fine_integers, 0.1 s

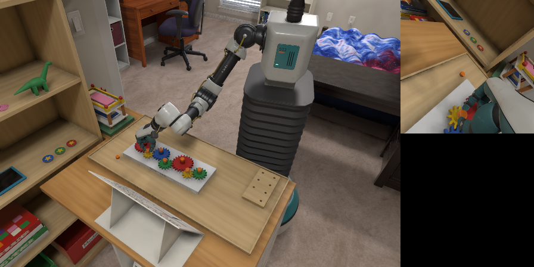R 458 -505 72, 0 0 -100, 3 -100 0, 5, tips 15 31 124, 16 59 126, 6 45 63, -11 43 56, -22 42 51. Base. Camera 1215 -57 886, -73 -20 -65, -28 96 1
45836,-50472,7154,31410,511,-21,547,1514,3112,12422,1581,5851,12608,645,4467,6304,-1051,4339,5564,-2198,4172,5084,0,0,0

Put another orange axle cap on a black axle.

45847,-50383,7253,31414,513,-18,334,1514,3013,12422,1581,5951,12608,639,4479,6353,-1075,4374,5540,-2154,4167,5082,-4,-18,0
